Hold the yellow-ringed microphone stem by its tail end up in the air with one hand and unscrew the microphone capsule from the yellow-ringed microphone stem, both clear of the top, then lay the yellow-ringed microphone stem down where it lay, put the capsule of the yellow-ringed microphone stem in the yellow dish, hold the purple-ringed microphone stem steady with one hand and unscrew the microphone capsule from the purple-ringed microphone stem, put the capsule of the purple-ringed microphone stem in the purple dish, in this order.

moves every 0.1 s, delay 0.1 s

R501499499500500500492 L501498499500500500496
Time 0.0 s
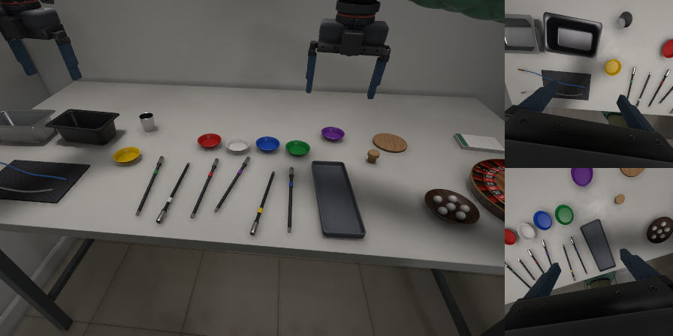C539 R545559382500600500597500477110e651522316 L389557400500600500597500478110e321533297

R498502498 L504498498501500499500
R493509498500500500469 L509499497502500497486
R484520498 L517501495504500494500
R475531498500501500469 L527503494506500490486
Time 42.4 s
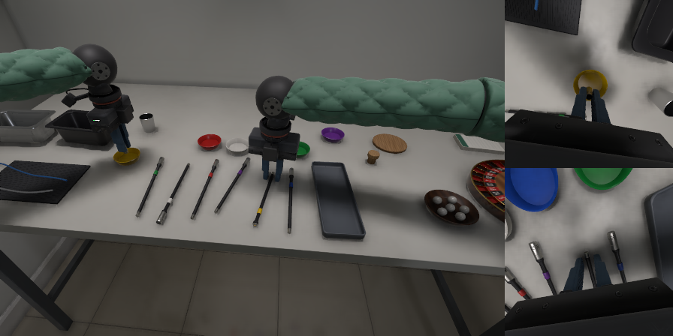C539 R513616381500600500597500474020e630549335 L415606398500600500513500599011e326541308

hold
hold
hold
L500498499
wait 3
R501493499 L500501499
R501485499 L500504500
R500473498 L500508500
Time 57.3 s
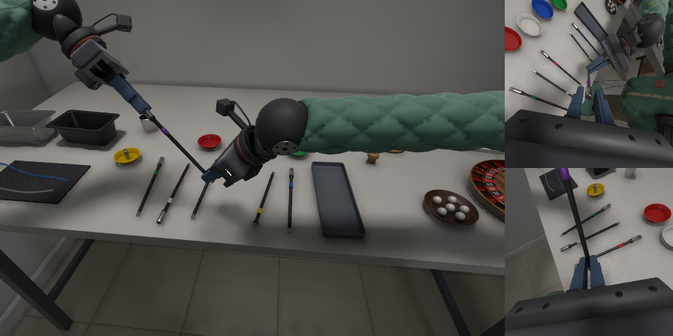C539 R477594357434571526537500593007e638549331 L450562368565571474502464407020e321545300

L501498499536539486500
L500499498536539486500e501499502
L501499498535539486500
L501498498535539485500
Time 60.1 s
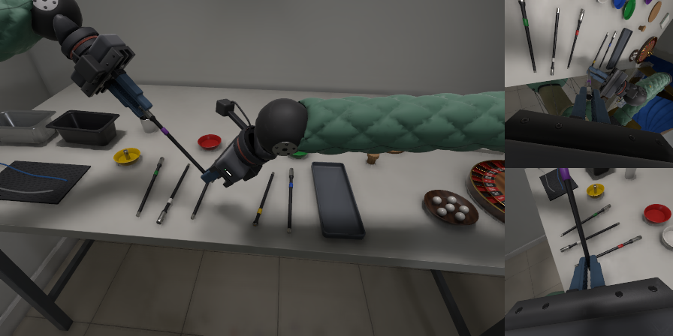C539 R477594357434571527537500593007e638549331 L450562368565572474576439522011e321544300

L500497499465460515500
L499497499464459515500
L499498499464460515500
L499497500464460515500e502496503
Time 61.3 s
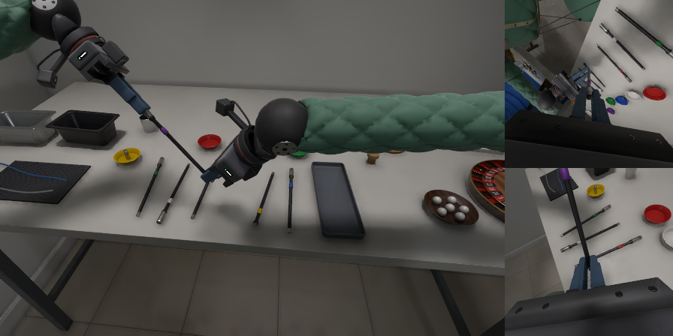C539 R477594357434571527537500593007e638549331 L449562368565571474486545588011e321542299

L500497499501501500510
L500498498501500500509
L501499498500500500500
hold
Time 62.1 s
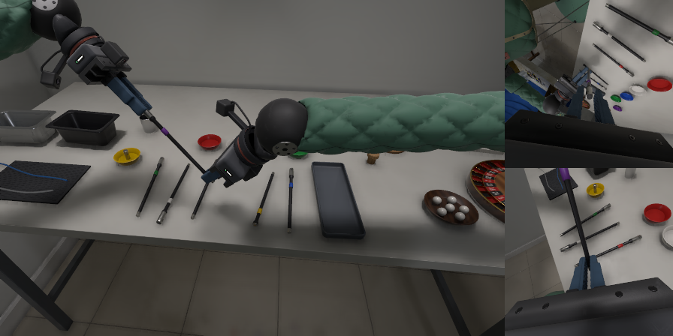C539 R477594357435571526537500593007e638549331 L449562368565572474512524596020e321543299

L501498499536540485500e502499504
L501499499536540485500
L501498499536540486500
L500499499536540486500
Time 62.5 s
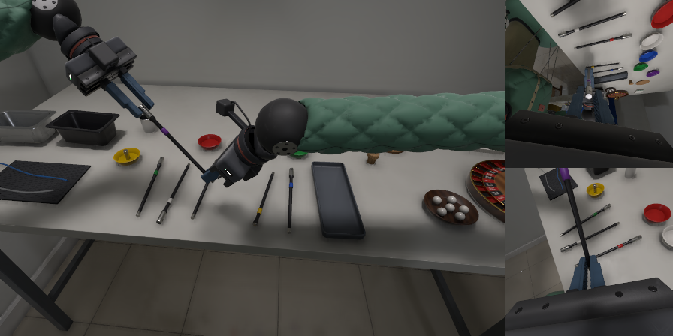C539 R477594357435571526537500593007e638549331 L450562368565572474564468570020e321543299

L501498499536540485500
L501498498535539485500e502498503
L501499498536540485500
L501498499537540485500
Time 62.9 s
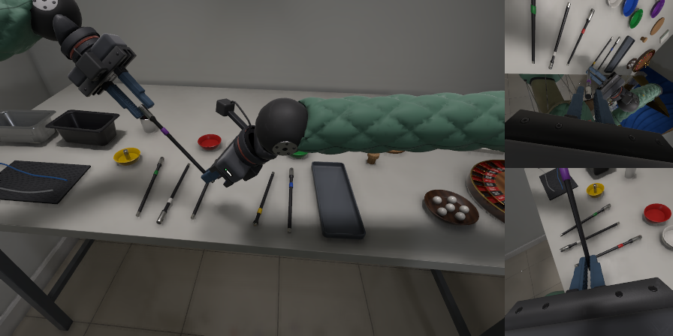C539 R477594357435571526537500593007e638549331 L450562368565571474574432497020e321543299

L500499499536540485500
L500498499535539486500
L501498499536540486500
L501499498536540486500
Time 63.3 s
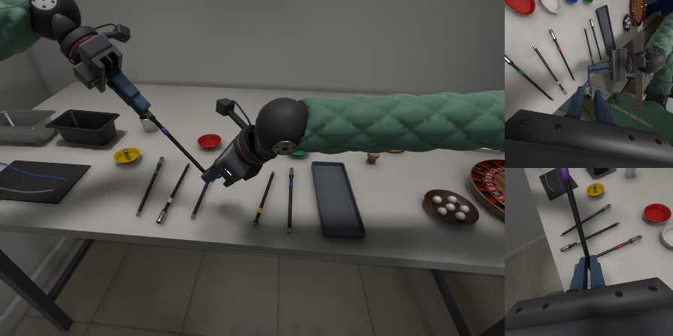C539 R477594357435571526537500593007e638549331 L450562368565572474535442427020e321545300

L501499498536540485500e501498502
L501498499535539485500
L501497499537540485500
L501499499536540485500
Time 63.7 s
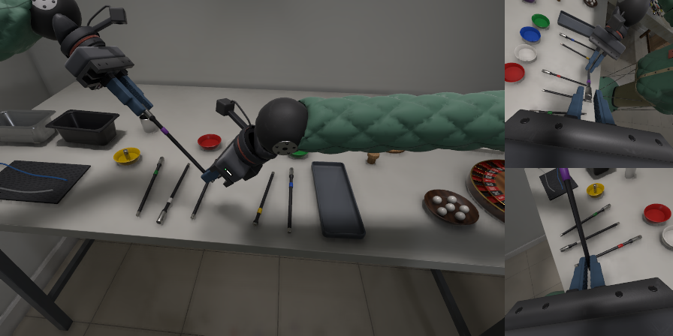C539 R477594357434571526537500593007e638549331 L450562368565572474473490404020e321545300

L500499499536540486500
L500498499536539486500
L501498498535539485500
L501498498536540485500
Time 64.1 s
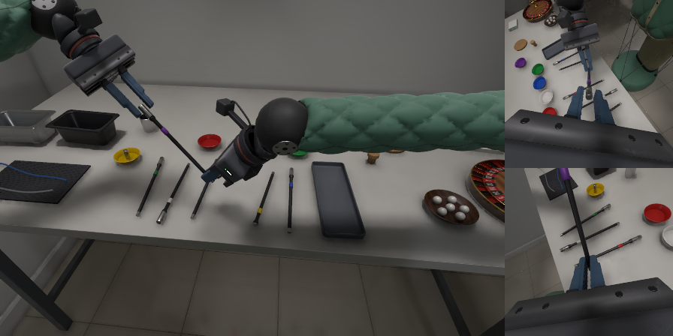C539 R477594357434571526537500593007e638549331 L449562368565572474429545446020e321547300

L501498499533537486480e501499503
L501498499519521492500
hold
hold
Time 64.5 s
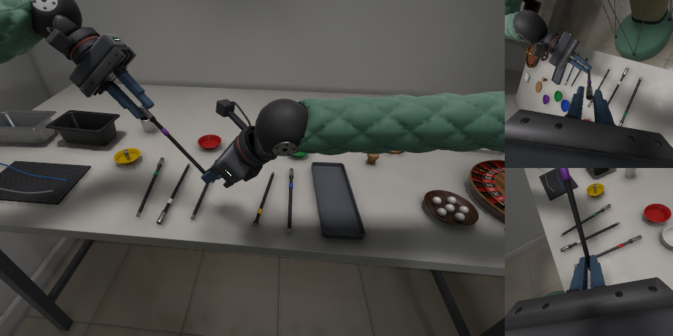C539 R477594357434571526537500593007e638549331 L450563368565572474424564489011e321547300

L501498498498497501500
L500498498485483506500
L500498499472469512500
L501498499465462515500
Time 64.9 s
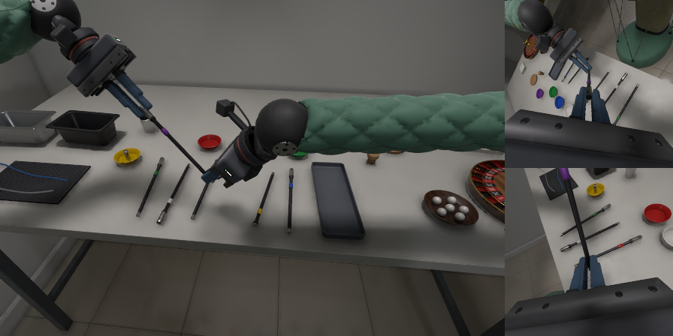C539 R477594357435571526537500593007e638549331 L449562368565572474426552457011e321547300

L501498499464460515500
L501498499464460515500
L500498499464460515500e501494501
L500498499465461515500
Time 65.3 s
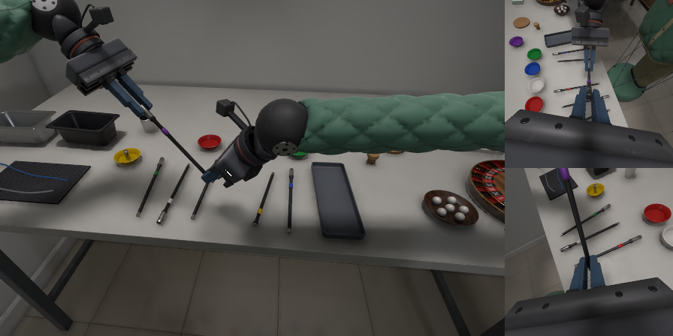C539 R477594357435571526537500593007e638549331 L450562368565572474462501407011e321546300

L500498498463459516500
L500498499464460515500
L500498499464460515500
L500498499465461515500
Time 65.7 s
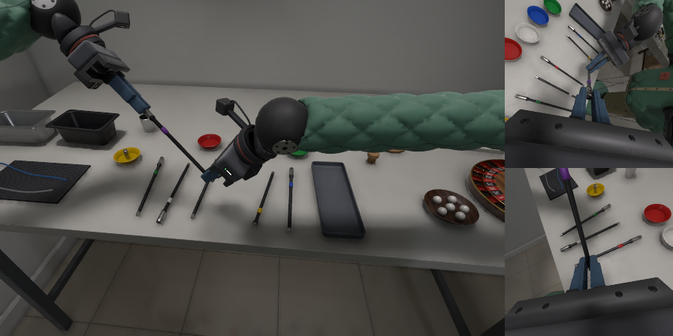C539 R477594357434571526537500593007e638548331 L449562368565572474525448418011e321545300

L500498499465460515500
L500498499465461515500
L500497499465461514500e501496502
L500497499464460515500
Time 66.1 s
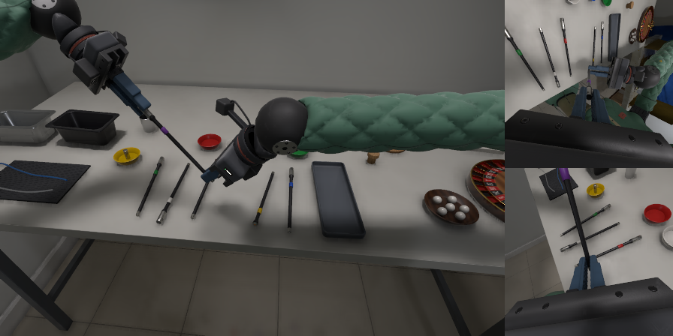C539 R477594357434571526537500593007e638549331 L449562368565571474570431484011e321545300

L500498498465461515500
L500498499465460515500
L500497499464460515500e502494502
L500497499464461515500
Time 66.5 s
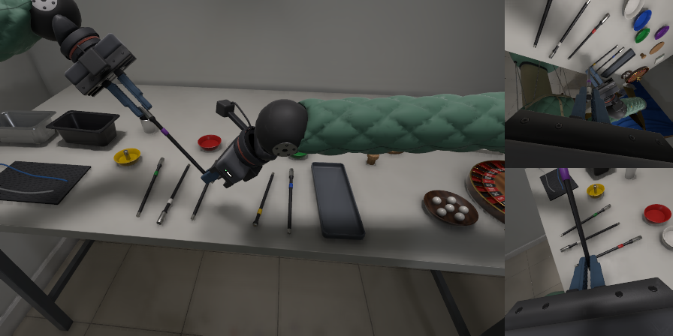C539 R477594357434571526537500593007e638549331 L449562368565571474569459559011e321543299

L500497499464460515500
L500497499465461515500
L499497499464460515500
L500497499464459515500
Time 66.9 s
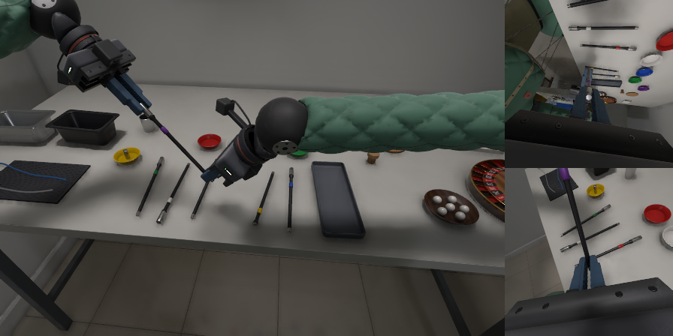C539 R477593357434570527537500593007e638549331 L449562368565571474522515596011e321542299

L500497499467463514500
L500498499479477509500
hold
hold
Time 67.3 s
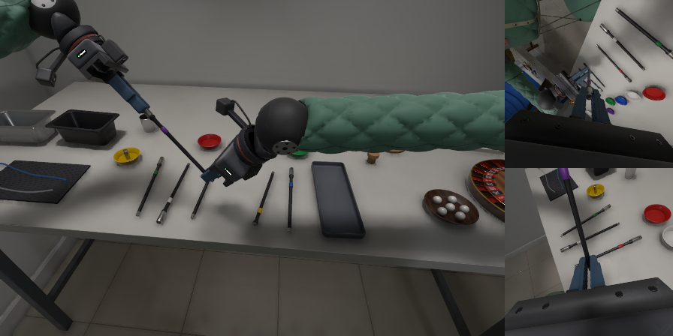C539 R477594357434571526537500593007e638549331 L449562368565571474485546588011e321542299

hold
L500498499500500500510
L501499498500500500509
hold
L501499499503504499500
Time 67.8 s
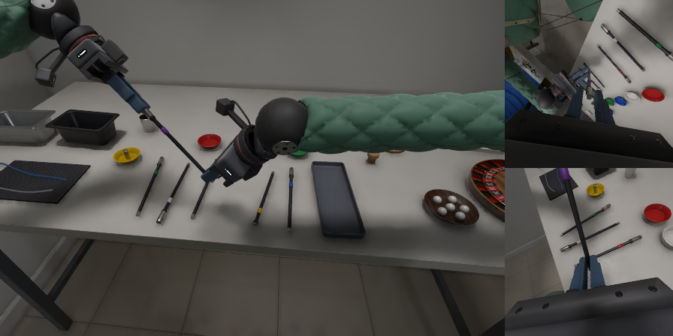C539 R477594357435571526537500593007e638549331 L449562368565571474484546587020e321542299

L501499499516517494500e502495503
L501498499529531488500
L501497498535538486500
L501499498536540486500
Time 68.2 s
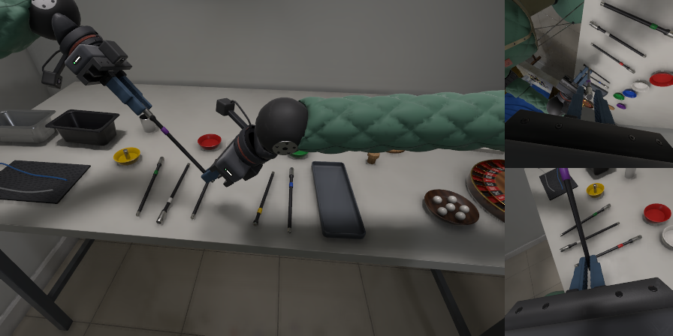C539 R477594357435571526537500593007e638549331 L449562368565571474518518597020e321542299

L501499499536540485500
L501499499535540485500
L501498498536540485500
L501498498536539486500e502499504
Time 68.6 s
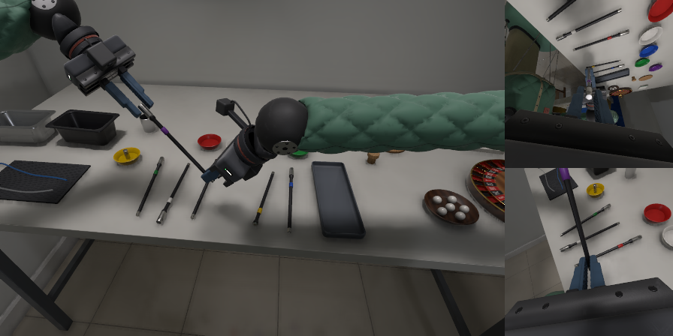C539 R477594357435571526537500593007e638549331 L449562368565571474567462564020e321544299

L500498499536540486500
L501498499535540485500
L501499499535540485500
L500499499536539485500
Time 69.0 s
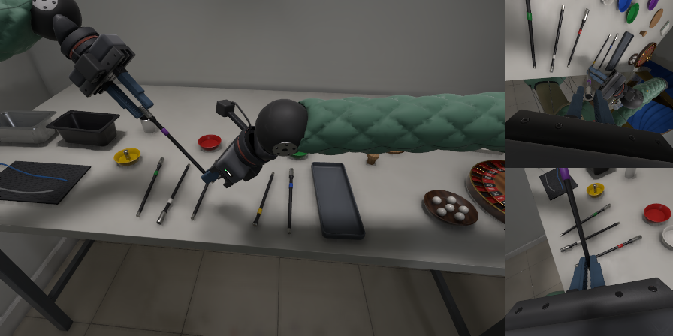C539 R477594357434571526537500593007e638549331 L449562368565571474571431488020e321545300

L500498499536539485500e502499503
L501498498535539486500
L501498498536539486500
L501499499536539486500
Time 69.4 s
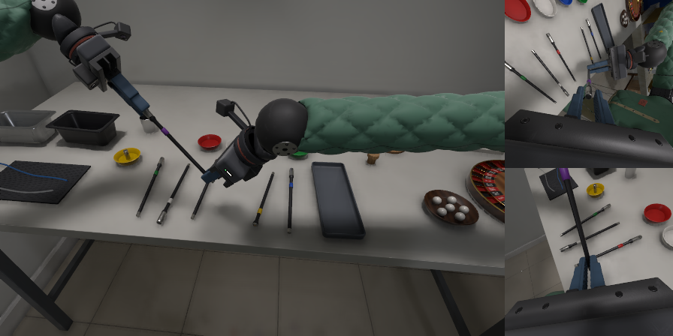C539 R477594357435571526537500593007e638549331 L449562368565572474529445421020e321545300

L501499499536540485500
L501498499536540485500
L501498499536540485500e501500503
L501498498536540486500
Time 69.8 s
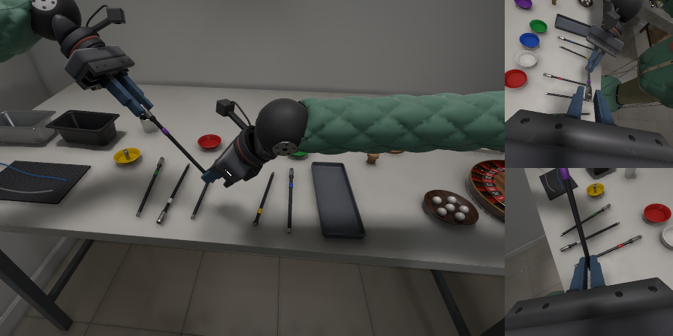C539 R477594357435571526537500593007e638549331 L449562368565572474467496406020e321546300

L501498498536539486500
L501499499535539485500
L500499499536540485500
L500498499534537486480e502500503
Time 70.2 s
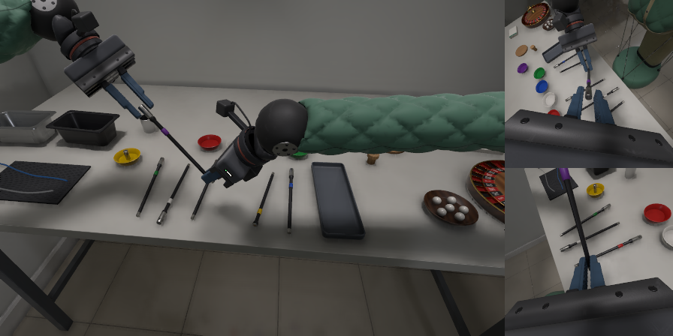C539 R477594357434571526537500593007e638549331 L449562368565572474427549453020e321548300

L501498498520522492500
hold
L501498499500500500500
L501499499497496501500
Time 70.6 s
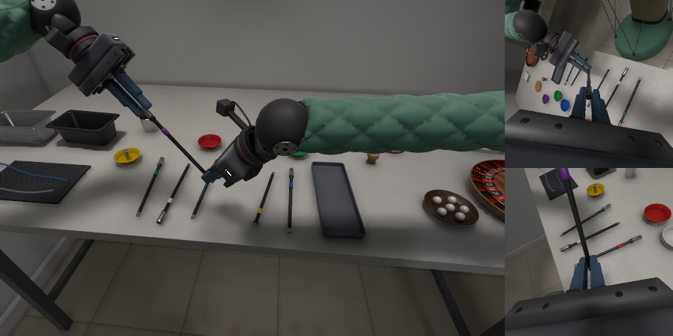C539 R477594357434571526537500593007e638549331 L449562368565572474424564487011e321547300

L501499499485483506500
L501498498471469512500
L501498498465462515500
L501498499464460515500e501496502
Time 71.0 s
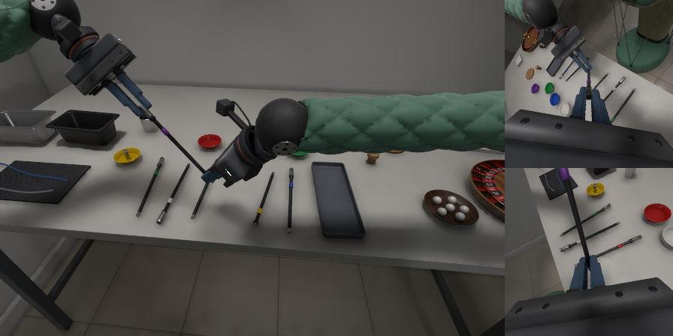C539 R477594357434571526537500593007e638549330 L449562368565572474429545446011e321547300

L500498499465461514500
L500498498465460515500
L500499499464460515500
L501498499465461515500
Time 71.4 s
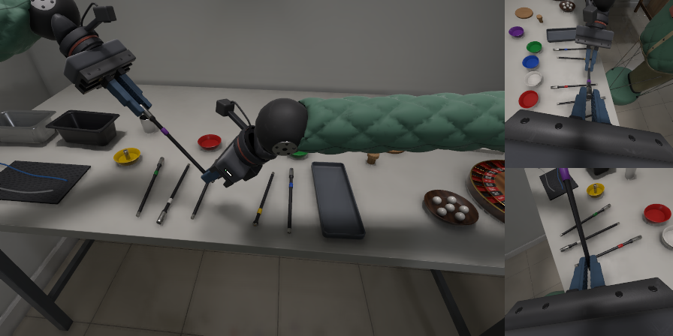C539 R477594357434571526537500593007e638549331 L449562368565572475472491404011e321546300

L501498499465461515500e502494503
L501498499464460515500
L500498498464460515500
L500498498464460515500
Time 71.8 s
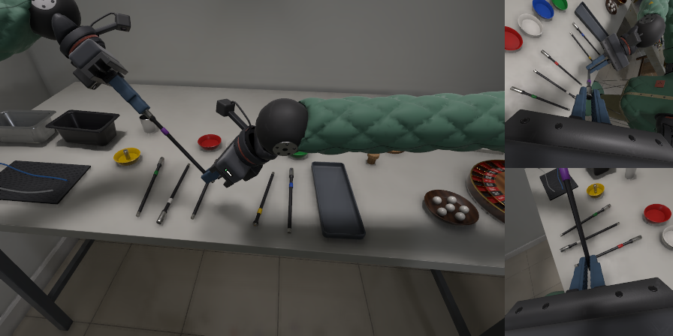C539 R477594357434571526537500593007e638549331 L449562368565572474534442426011e321545300

L500498499465461515500
L500498499465462515500
L500498499464460515500
L500498499465460515500e502494502
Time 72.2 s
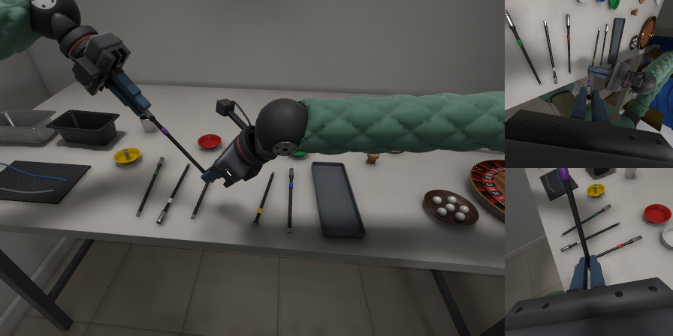C539 R477594357434571526537500593007e638549331 L449562368565572474573432495011e321545299

L500498499464460515500
L500497499464460515500
L500497499465460515500
L500497499465461515500
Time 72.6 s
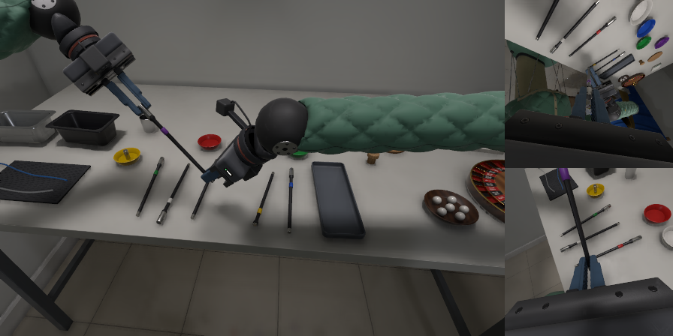C539 R477594357434571527537500593007e638549331 L449562368565571474564467569011e321543299

L500498499464461515500
L500498499464460515500
L500497499464460515500e501493501
L500497498467463514500
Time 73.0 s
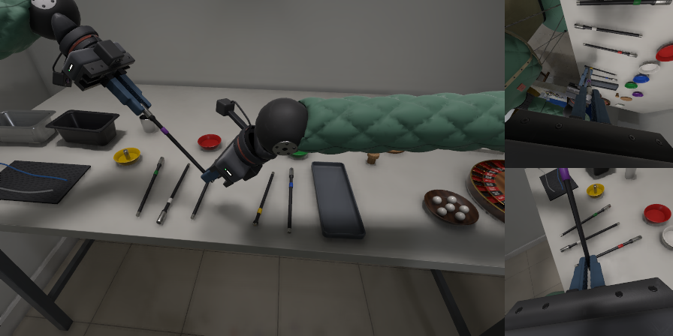C539 R477594357434571526537500593007e638549331 L449562368565571474514523596011e321542299

L500497499480477509500
L500498499493492504500
hold
L500498499500500500500
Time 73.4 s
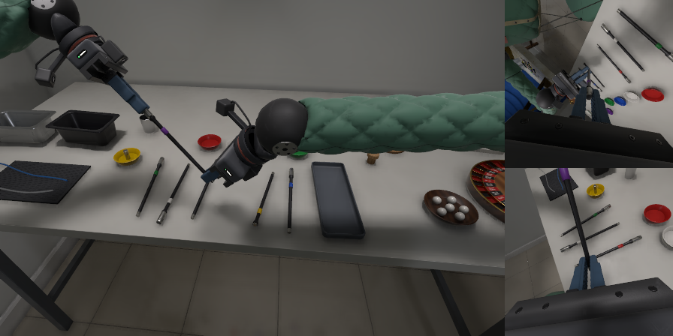C539 R477594357434570527537500593007e638549331 L449562368565572474483547587011e321542299

L500498499500500500510
L501498499500501500509
L502499499
hold
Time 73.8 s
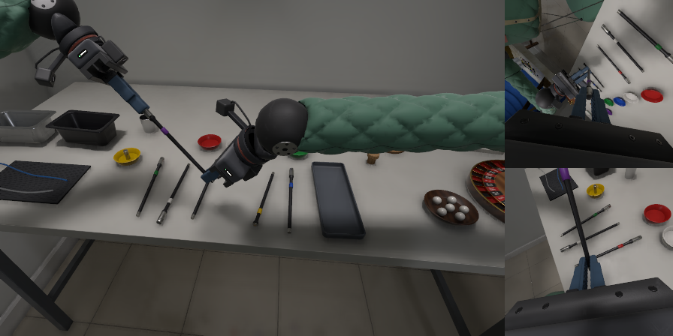C539 R477594357434571527537500593007e638549331 L449562368565571474484547587019e321542299

L501499498503502499500
L500499498516516494500
L500498498529532488500
L501498499534538486500
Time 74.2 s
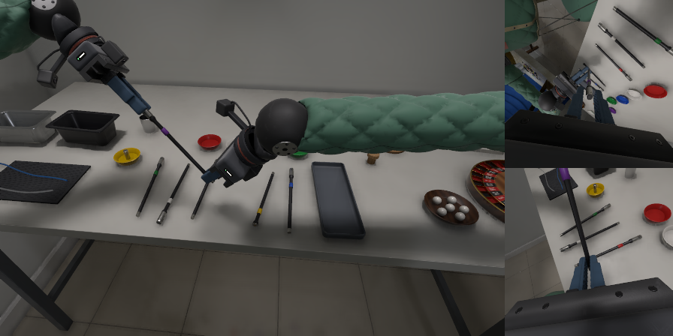C539 R477594357435571526537500593007e638549331 L449562368565572474502532595020e321542299

L501499499535539486500
L501499499536540485500
L501498499536540485500
L501498498536540485500e502499504
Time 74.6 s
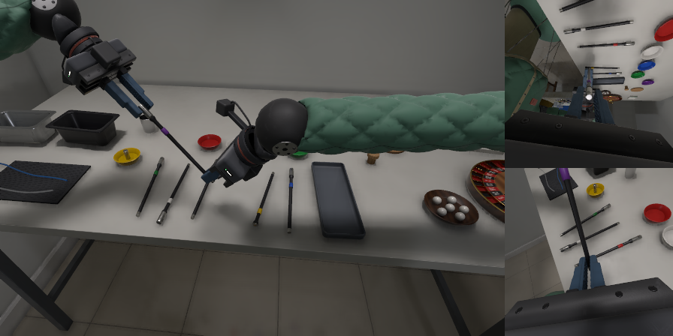C539 R477594357434571526537500593007e638549331 L449562368565571474557477579020e321544299

L501498498536540485500
L501498499535539486500
L500499499536540486500
L500499499536540485500
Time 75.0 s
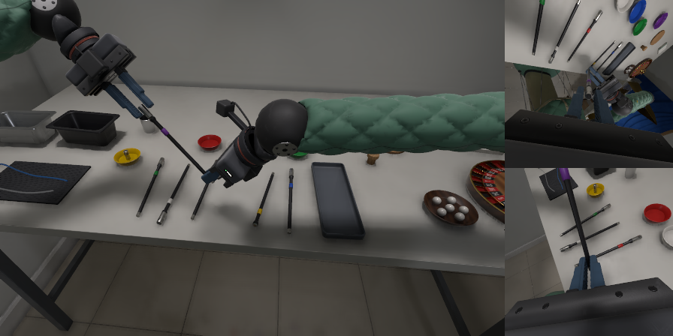C539 R477594357434571526537500593007e638549331 L449562368565572474576436512020e321545300

L501499499536540485500e501498502
L501498499536540485500
L501497498537540485500
L501499498536540485500
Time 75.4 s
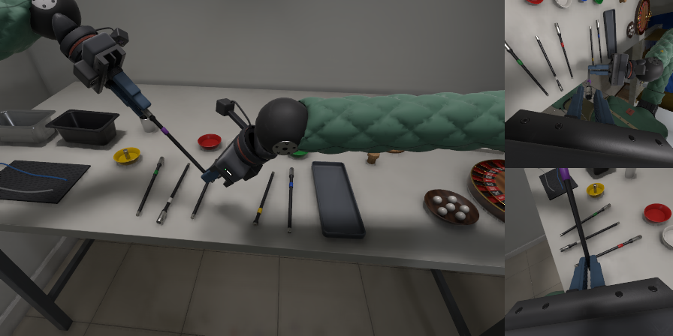C539 R477594357434571526537500593007e638548331 L449562368565572474544437436020e321544299

L500498499536540486500
L501498499536539486500
L501499499536540485500
L501499498536540485500e501498502
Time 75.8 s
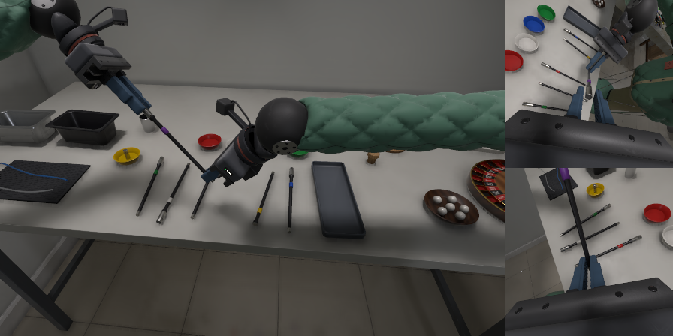C539 R477594357435571526537500593007e638549331 L449562368565572474484480403020e321546300

L501498499536540485500
L501497499537540485500
L500499499535539486500
L500499498536539486500
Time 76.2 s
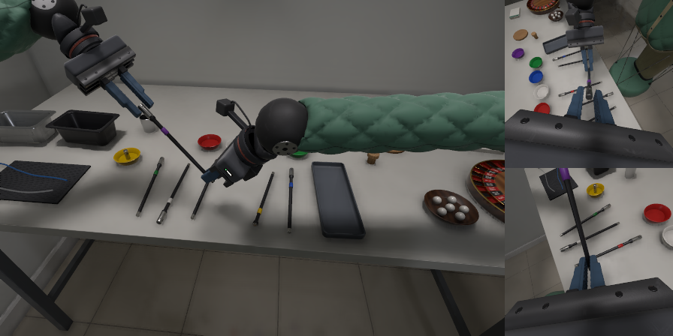C539 R477594357434571526537500593007e638549331 L449562368565572474433537435020e321546300

L501498498533536486480
L501498498520523491500
L501498499
L501498499500500500500
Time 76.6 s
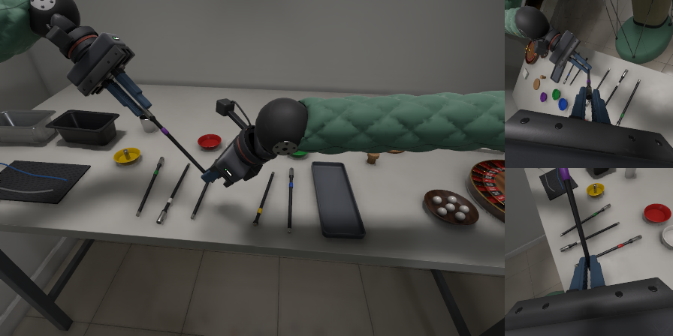C539 R477594357435571526537500593007e638549331 L449562368565571474424564485011e321547300

L501498499497496501500
L501498499485483507500
L501498499472468512500
L501498499466462514500e501496502
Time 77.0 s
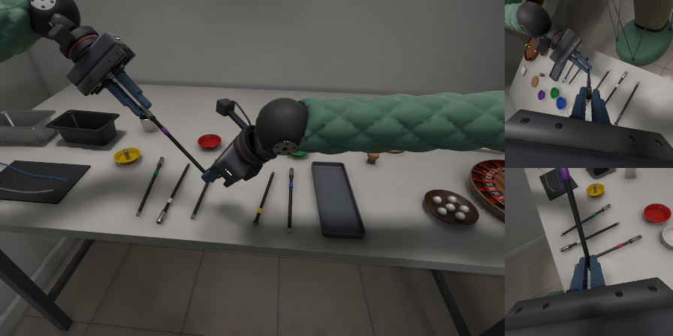C539 R477594357434571527537500593007e638549331 L449562368565572474425554462011e321547300

L500498498465461515500
L500498498464460515500
L500499499465461514500
L500498499465461515500
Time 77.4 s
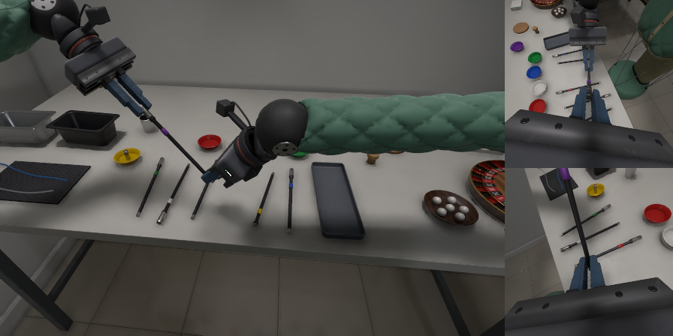C539 R477594357434571526537500593007e638549331 L449562368565571474459505409011e321546300

L500498499464460516500
L501498499464461515500e502494503
L500498499465461515500
L500497499465460515500
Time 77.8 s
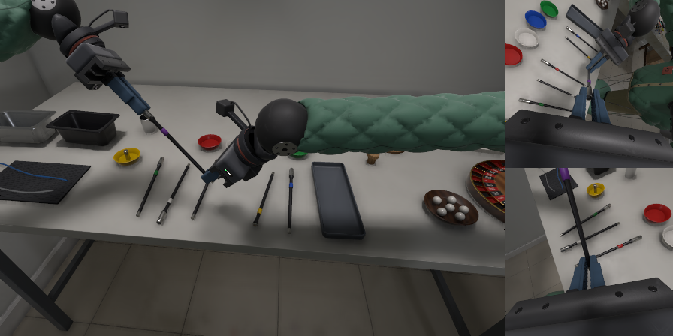C539 R477594357434571526537500593007e638549330 L449562368565572474520451415011e321545300

L500498499464460515500
L500498499465461515500
L500498499464460515500
L500498499464460515500
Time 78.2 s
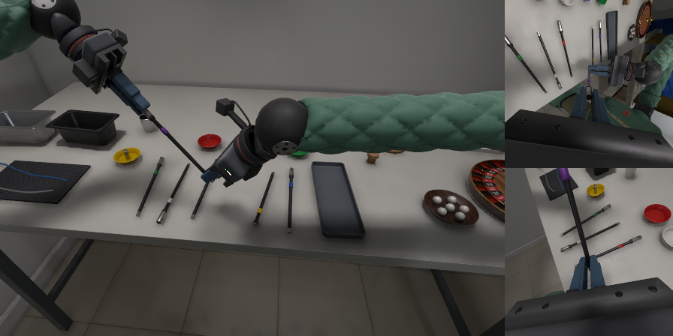C539 R477594357434570527537500593007e638549330 L449562368565572474568430477011e321545300

L500497499464460515500e501496502
L500497499465460515500
L500497498465460515500
L500498499464460515500
